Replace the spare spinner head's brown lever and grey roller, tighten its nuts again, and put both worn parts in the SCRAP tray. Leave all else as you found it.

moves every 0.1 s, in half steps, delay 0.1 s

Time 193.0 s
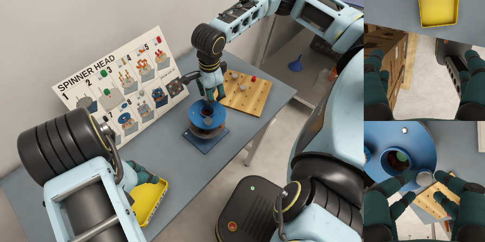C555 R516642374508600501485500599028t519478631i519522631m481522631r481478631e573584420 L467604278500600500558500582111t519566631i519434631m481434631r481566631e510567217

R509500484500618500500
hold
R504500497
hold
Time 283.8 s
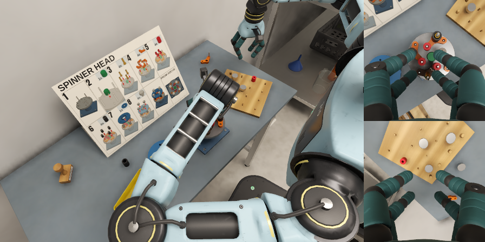C555 R552639424500600500401500487032t519476631i519524631m481524631r481477631e628592433 L513637359492588546599501515024t518520631i519480631m481480631r481520631e478600268

hold
hold
hold
hold
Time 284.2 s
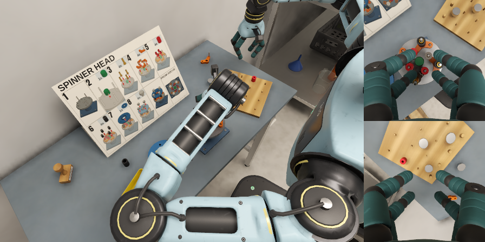C555 R552638424500600500401500487032t519476631i519524631m481524631r481477631e628592433 L516637360495587549599500511024t518520631i519480631m481480631r481520631e478600270

hold
L500504498
L500512498
L500530498
L502546498
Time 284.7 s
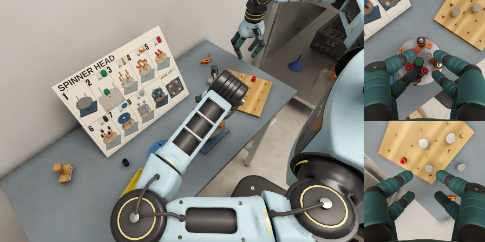C555 R552638424500600500401500487032t519476631i519524631m481524631r481477631e628592433 L516639360495587549599500511024t518520631i519480631m481480631r481520631e478601270

L502562498
L502568498
L502558498
L502540498
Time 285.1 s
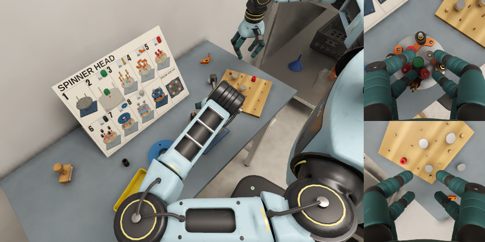C555 R552638424500600500401500487032t519476631i519524631m481524631r481477631e628592433 L516648360495587549599500511024t518520631i519480631m481480631r481520631e479606269

L502522498
hold
hold
hold
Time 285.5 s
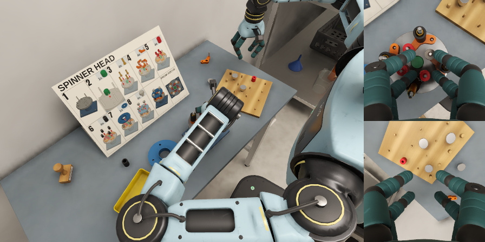C555 R552638424500600500401500487032t519476631i519524631m481524631r481477631e628592433 L516651360495587549599500511024t518520631i519480631m481480631r481520631e479607268

hold
hold
hold
Lt500494500i500505500m500505500r500495500
hold
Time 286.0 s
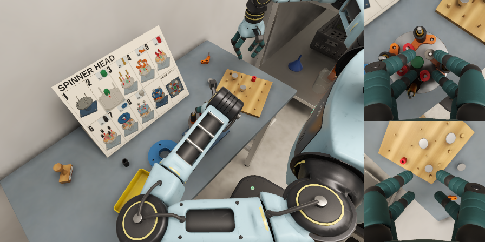C555 R552639424500600500401500487032t519476631i519524631m481524631r481477631e628592433 L516651360495587549599500511023t518520631i519480631m481481631r481520631e479607268

Lt500494500i500505500m500505500r500495500
Lt500494500i500505500m500505500r500495500
Lt500494500i500505500m500505500r500499500
Lt500494500i500505500m500500499
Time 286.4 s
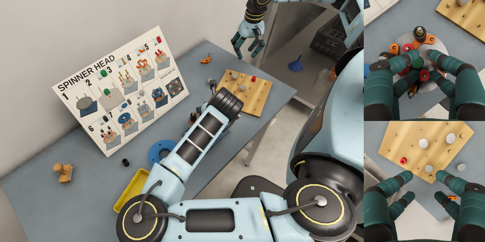C555 R552638424500600500401500487032t519476631i519524631m481524631r481477631e628592433 L516651360495587549599500511009t518512631i519486631m481485632r481516632e479607268

Lt500494499i500505500m500500499
Lt500494499i500505500
Lt500496500i500505500
Li500505500
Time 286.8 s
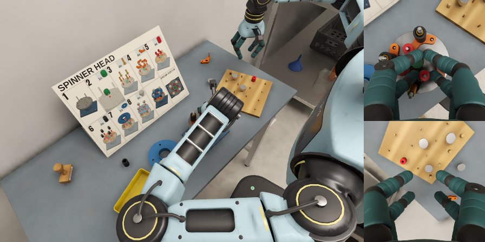C555 R552639424500600500401500487032t519476631i519524631m481524631r481477631e628592433 L516651360495587549599500511000t518505631i519491631m481484631r481516632e479607268

Lt500499499i500503498m500503499r500495498
Lt500498498i500505497m500505498r500493497
Lt500496498i500506497m500507498r500492498
hold
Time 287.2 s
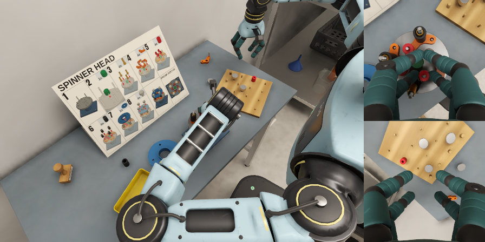C555 R552639424500600500401500487032t519476631i519524631m481524631r481477631e628592433 L516651360495587549599500511000t518505631i519492631m481485631r481514631e479607268

L500494498
L500486498i500505498
L502472498
L502456498
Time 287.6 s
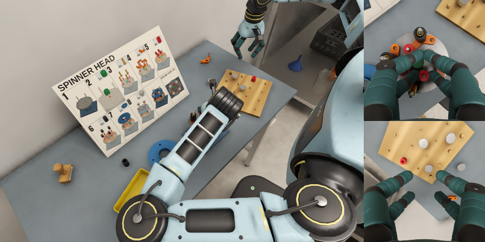C555 R552639424500600500401500487032t519476631i519524631m481524631r481477631e628592433 L516650360495587549599500511000t518505631i519492631m481485631r481514631e479607268

L502440498t500498499i500505498
L499432496
L486434490500506500500
L468446477500512500500
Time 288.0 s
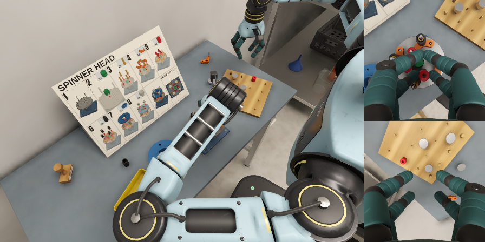C555 R552639424500600500401500487032t519476631i519524631m481524631r481477631e628592433 L516640360495587549599500511000t518505631i519492631m481485631r481514631e478602269

L439470454500524500500i500504498
L417494429500536500500
L408524404500546500500
L415546387500552500500
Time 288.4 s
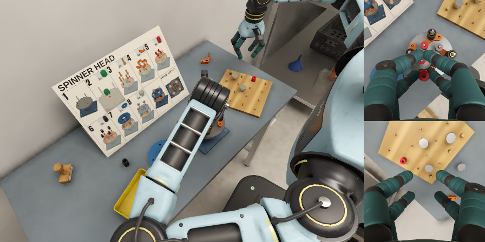C555 R552639424500600500401500487032t519476631i519524631m481524631r481477631e628592433 L505638352503587549600500494000t518505631i519492631m481485631r481514631e480601252

L435574383500554500500
L456594388500556500500
L473612403498554500500
L486616419500550500500
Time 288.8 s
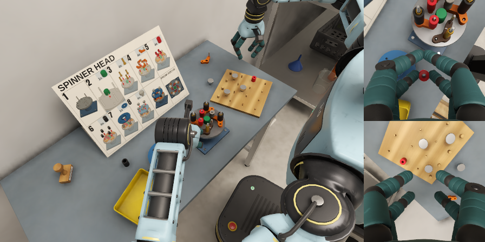C555 R552638424500600500401500487032t519476631i519524631m481524631r481477631e628592433 L496651335517587547594500466000t518505631i519492631m481485631r481514631e489602232

R500500500 L492602441500542502500
L497578458500532502500
L500548476
hold
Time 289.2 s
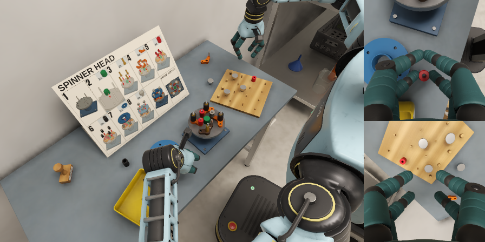C555 R552638424500600500401500487032t519476631i519524631m481524631r481477631e628592433 L495665327526587543586500448000t518505631i519492631m481485631r481514631e492604228

L503508495t500498499
Le497494505
hold
hold
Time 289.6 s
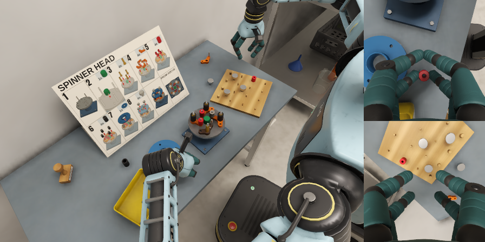C555 R552638424500600500401500487032t519476631i519524631m481524631r481477631e628592433 L495666326526587542585500447000t518505631i519492631m481485631r481514631e492604228

hold
hold
L502506500t500499499i500503498
L502516500
L502534498
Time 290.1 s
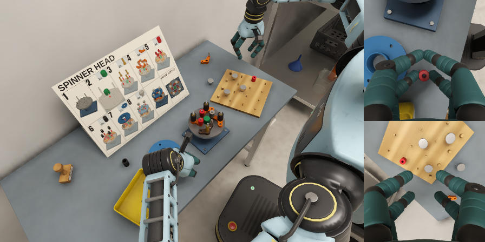C555 R552639424500600500401500487032t519476631i519524631m481524631r481477631e628592433 L495666326526587542585500447000t518505631i519492630m481485631r481514631e492604229

L502548498500502500500
L502548498
L502538500
hold
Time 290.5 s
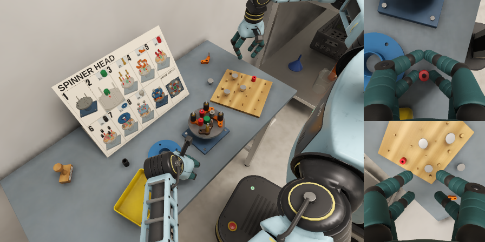C555 R552639424500600500401500487032t519476631i519524631m481524631r481477631e628592433 L495673326526587542585500447000t518506630i519492630m481485631r481514631e491606230

Lt500498499
hold
Li500504499
hold
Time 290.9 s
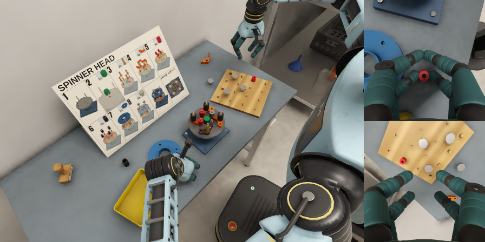C555 R552639424500600500401500487032t519476631i519524631m481524631r481477631e628592433 L495675326526587542585500447000t518505630i519492630m481485631r481514631e491606230

L502500498
hold
hold
hold
L502500500
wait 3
Lt501500500i500502499m500505499r500495498
L502500500500498500500t500509501i500493500m500498499r500503499
Lt500521501i500481501m500489500r500512500
Lt500525501i500476501m500485500r500517500
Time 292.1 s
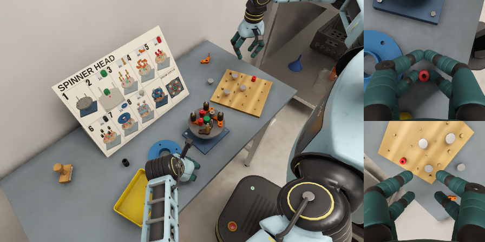C555 R552639424500600500401500487032t519476631i519524631m481524631r481477631e628592433 L496675326526587542585500447003t519510631i519490630m481484631r481515631e491606230

L502500498500500500500t500519500m500486500
hold
Lm500496500
L500498500
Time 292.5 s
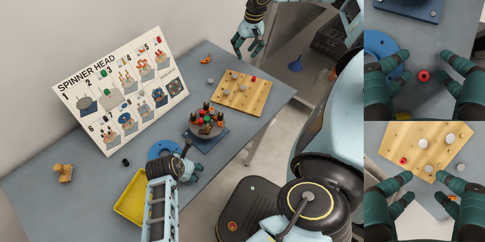C555 R552639424500600500401500487032t519476631i519524631m481524631r481477631e628592433 L496675326526587542585500447046t518532631i519469632m481470631r481530631e491606230

L500494500t500499500i500501500
L502484500i500501500
L504464501496498503500
L507438505493492505500
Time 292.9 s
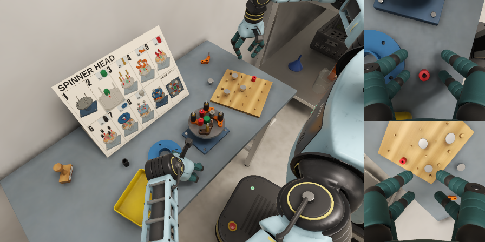C555 R552639424500600500401500487032t519476631i519524631m481524631r481477631e628592433 L496673326526587542585500447046t518531631i519469631m481469631r481531631e491606230

L514406512481478509500
L522380521472464513500
L535364539458448515500
L546364557448438517500e423470655
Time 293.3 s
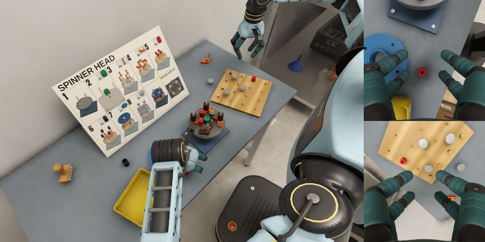C555 R552638424500600500401500487032t519476631i519524631m481524631r481477631e628592433 L498657329515593533592499461046t518531631i519469631m481469631r481531631e488603234

L558386577442432516500
L564414590441434512500
L561450583451446509500
L550474566465460506500
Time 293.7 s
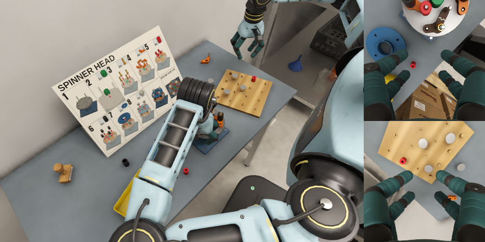C555 R552639424500600500401500487032t519476631i519524631m481524631r481477631e628592433 L506642341502600506600499495046t518531631i519469631m481469631r481531631e478598267

L533490539480476503500
L517496517
hold
hold
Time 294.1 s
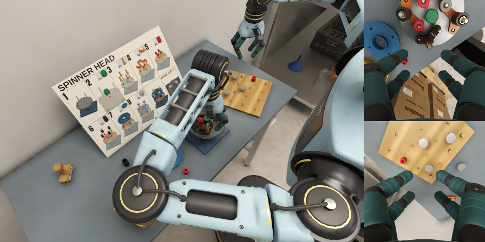C555 R552639424500600500401500487032t519476631i519524631m481524631r481477631e628592433 L511641346500600497600500505046t518531631i519469631m481469631r481531631e478596279

hold
hold
L502504498
L500510498
L500522498
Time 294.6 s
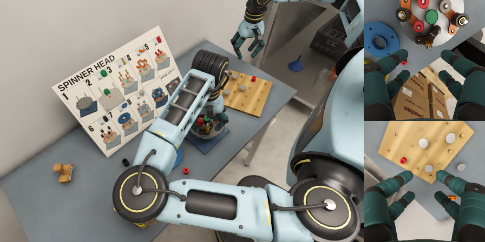C555 R552639424500600500401500487032t519476631i519524631m481524631r481477631e628592433 L511641346500600497600500505046t518531631i519469631m481469631r481531631e478597279

L500534498
L500552498
L500564498
L501570496
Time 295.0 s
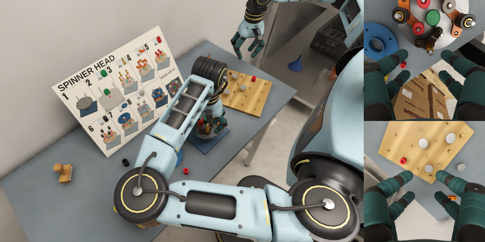C555 R552639424500600500401500487032t519476631i519524631m481524631r481477631e628592433 L510648346500600497600500505046t518531631i519469631m481469631r481531631e478600278

L501568496
L501552496
L500534498500500500500
hold
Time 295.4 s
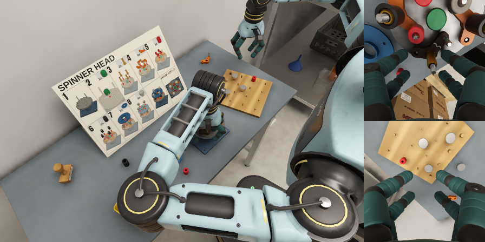C555 R552639424500600500401500487032t519476631i519524631m481524631r481477631e628592433 L510657346500600497600500505046t518531631i519469631m481469631r481531631e479604278

hold
hold
L502500498
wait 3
Lt500495500i500506500m500506500r500494500
L502498498500498500500m500510500r500490500
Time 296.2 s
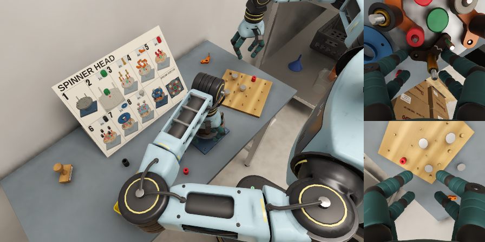C555 R552639424500600500401500487032t519476631i519524631m481524631r481477631e628592433 L510658346500600497600500505046t518531631i519469631m481469631r481531631e479604278

Lt500495500m500505500r500495500
Lt500495500i500506500m500505500r500495500
Lt500497499i500504499m500502499r500497499
L500500498t500494498i500510497m500508498r500492498
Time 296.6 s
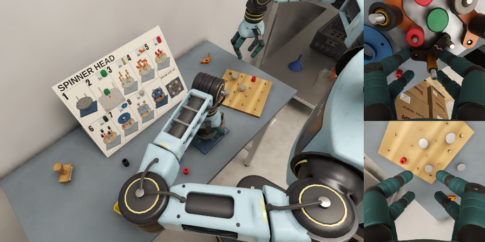C555 R552639424500600500401500487032t519476631i519524631m481524631r481477631e628592433 L510658346500600497600500506037t518526631i519473632m481476631r481524631e479604278

Lt500491497i500516495m500513496r500487496
Lt500490497i500517495m500513496r500488496
Lt500489498i500517495m500510497r500490497
hold
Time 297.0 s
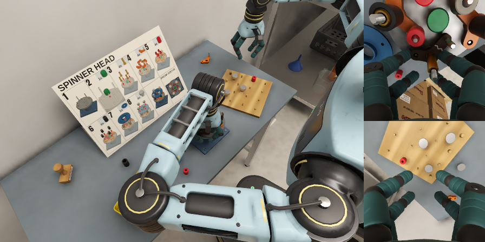C555 R552639424500600500401500487032t519476631i519524631m481524631r481477631e628592433 L510658346500600497600500506034t518525631i519475631m481488628r481513628e479604278

hold
Lm500501500r500499500
L500494498
L500486498
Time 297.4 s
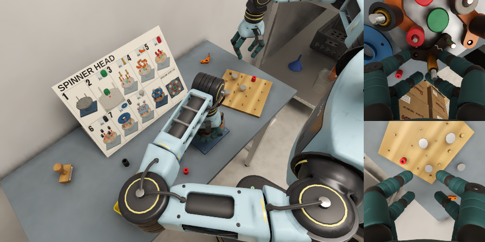C555 R552639424500600500401500487032t519476631i519524631m481524631r481477631e628592433 L510658346500600497600500506034t518525631i519475631m481491627r481509627e479604278

L502470498
L502454498
L502438498
L502426498
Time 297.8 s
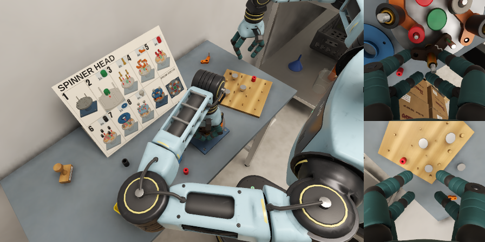C555 R552639424500600500401500487032t519476631i519524631m481524631r481477631e628592433 L510654346500600497600500506034t518525631i519475631m481491627r481509627e479602278

L499420496
L495422495500498500500
L482440481500490500500
L465466461500480500500
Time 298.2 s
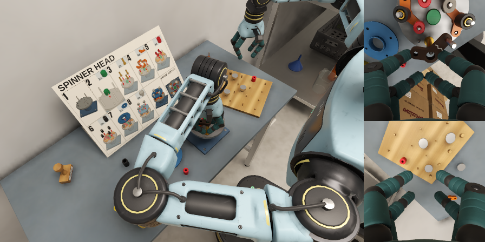C555 R552639424500600500401500487032t519476631i519524631m481524631r481477631e628592433 L510643346500600497600500506033t518525631i519475631m481491627r481509627e478598278

L440498437500464500500
L419528417500452500500
L402546403500442500500
L395556396500438500500
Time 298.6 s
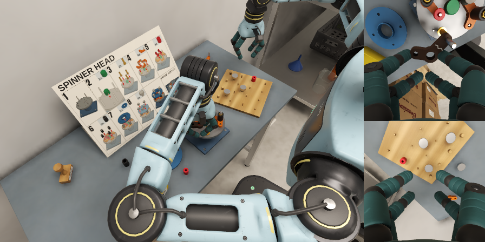C555 R552639424500600500401500487032t519476631i519524631m481524631r481477631e628592433 L501642337501600498597500525033t518525631i519475631m481491627r481509627e478598263

L392560393498436500500
L392562393498436500500
L391562395498436500500
L391562395498436500500
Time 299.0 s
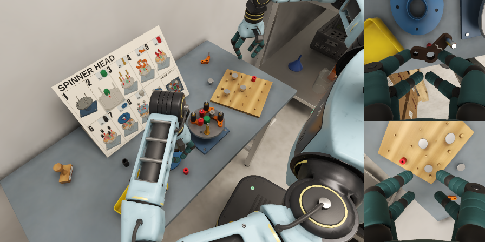C555 R552638424500600500401500487032t519476631i519524631m481524631r481477631e628592433 L484651321502600498583499556033t518525631i519475631m481491627r481509627e483600244

L393560399498438502500
L398556406498440502500
L416546423500452502500
L437534442500464502500
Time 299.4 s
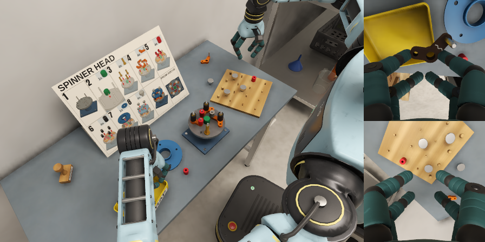C555 R552638424500600500401500487032t519476631i519524631m481524631r481477631e628592433 L467660306503600498560499580033t518525631i519475631m481491627r481509627e488601233

L464520466500478502500
hold
hold
hold
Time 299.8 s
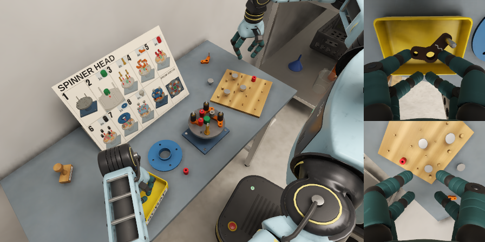C555 R552638424500600500401500487032t519476631i519524631m481524631r481477631e628592433 L460664301503600499549499587033t518525631i519475631m481491627r481509627e490601231

hold
L504504499501500504500
L504512499501500506500
L504530499503500508500
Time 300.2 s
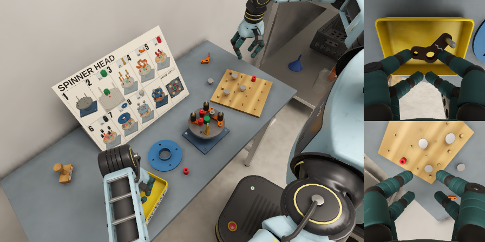C555 R552639424500600500401500487032t519476631i519524631m481524631r481477631e628592433 L460664301502600499549500587033t518525631i519475631m481491627r481509627e490601231

L504548499503500508500
L504564499503500506500e500506500
L504568499
L504558499503500504500
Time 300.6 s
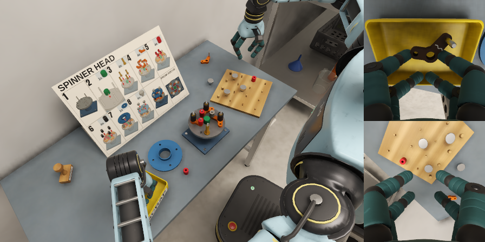C555 R552639424500600500401500487032t519476631i519524631m481524631r481477631e628592433 L461673301499600500549500587033t518525631i519475631m481491627r481509627e490602231

L502540500
hold
L502508498
hold
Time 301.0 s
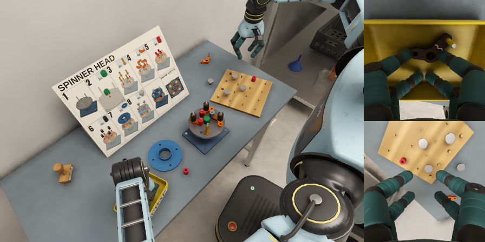C555 R552638424500600500401500487032t519476631i519524631m481524631r481477631e628592433 L461678301498600502549500587033t518525631i519475631m481491627r481509627e490603231

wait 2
Lt500495499i500508498
Lt500499500i500499500
Lt500502500i500498500m500498500r500502500
Lt500505500i500496500m500495500r500505500
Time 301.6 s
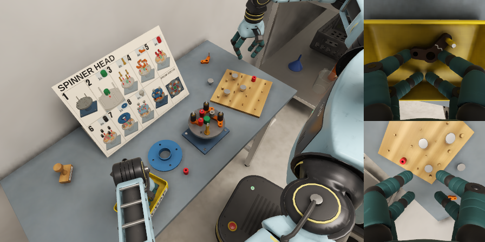C555 R552639424500600500401500487032t519476631i519524631m481524631r481477631e628592433 L461678301497600502549500587035t518525631i519474631m481491627r481509627e490603231

Lt500508500i500494500m500486502r500514502
Lt500508500i500493500m500484503r500516503
Lt500507500i500492500m500485503r500515503
Lt500505500m500490502
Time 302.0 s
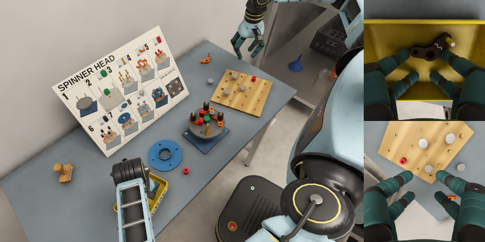C555 R552639424500600500401500487032t519476631i519524631m481524631r481477631e628592433 L461678301497600502549500587046t518532631i519470631m481479629r481521629e490603231

Li500495500m500493501r500507501
Lt500498500i500502500m500494501
L502498500t500496500i500506500m500501501r500499501
L502490500t500492499i500512498m500508499r500492499
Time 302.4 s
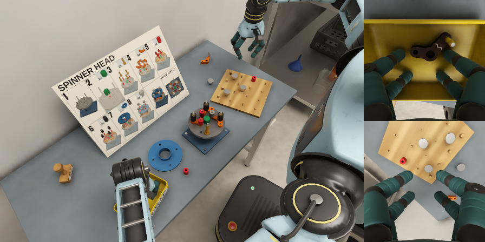C555 R552639424500600500401500487032t519476631i519524631m481524631r481477631e628592433 L461678301498600501549500587050t518533631i519467631m481473630r481527630e490603231

L502474500t500490498i500516497m500513497r500487497
L502454500t500499500i500500501m500495501r500505501
L502438498r500509502
L502428500
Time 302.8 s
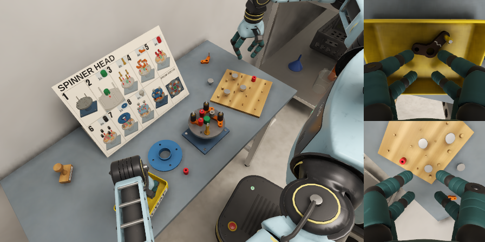C555 R552638424500600500401500487032t519476631i519524631m481524631r481477631e628592433 L461673301498600502549500587038t518528630i519474631m481476630r481525630e490602230

L502436498
L502450500i500498500
L502470500
hold
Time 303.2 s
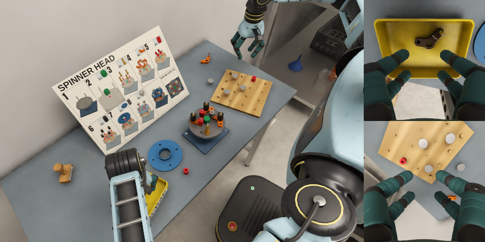C555 R552638424500600500401500487032t519476631i519524631m481524631r481477631e628592433 L461664301498600502549500587044t518530631i519470631m481470631r481530631e491600229

hold
hold
hold
L512490512500496502500t500495500i500505500m500505500r500495500
L527482530503490506500t500490500
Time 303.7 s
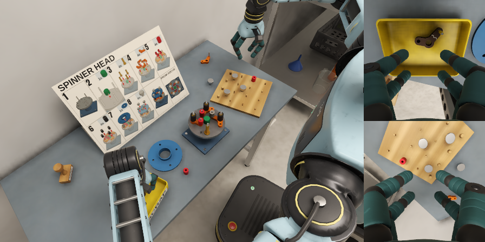C555 R552638424500600500401500487032t519476631i519524631m481524631r481477631e628592433 L461663301498600501548500588043t518529631i519470631m481470631r481529631e491600229

L551466558506484511500t500493500i500505500m500505500r500495500
L573454583507476517500t500496500i500506500m500505500r500495500
L591442604508472521500t500497500i500506500m500505500r500495500
L601436616508468525500m500505500r500495500
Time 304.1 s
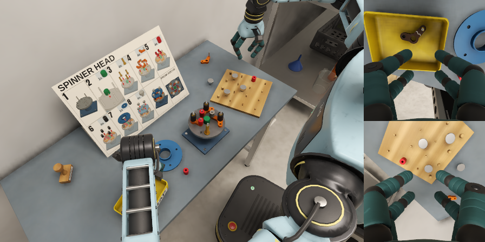C555 R552638424500600500401500487032t519476631i519524631m481524631r481477631e628592433 L470657312490599504539501592029t518522631i519477631m481477631r481523631e488600234

L604434622509466527500t500497500i500505499m500505499r500495499e445500617
L607434624509464527500t500501500i500501500m500501500r500499500e447494649
L607434626509464527500t500500501i500501500m500501500r500499500e453482673
Re500500500 L609436627506464525500e467456697
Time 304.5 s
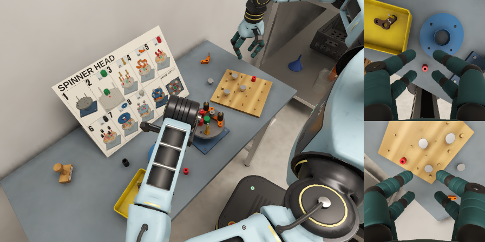C555 R552638424500600500401500487032t519476631i519524631m481524631r481477631e628591433 L486647331475597505521501598024t518520631i519480631m481480631r481520631e479600255

L610444629505466528500e494420712
L610452631503466528500e526392719
L609466627503466528500t500500499e559380711
L602476620502468526500e586386690
